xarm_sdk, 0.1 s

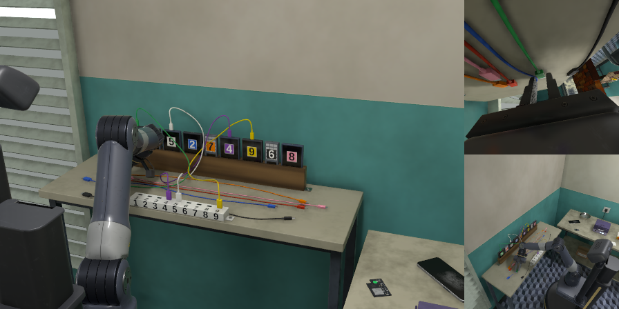R 537 280 873, -15 69 -71, -98 -21 0, 21. Base. Camera -868 -686 1639, 87 32 -38, 34 -94 -2
arm.set_servo_cartesian([536.8, 279.7, 872.7, 179.6, 44.8, -77.9])
arm.set_gripper_position(164)
base.move(0.0, 0.0, 0.0)

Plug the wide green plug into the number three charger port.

arm.set_servo_cartesian([536.8, 280.2, 866.9, 179.6, 44.8, -77.9])
base.move(-0.1, 0.0, 0.0)
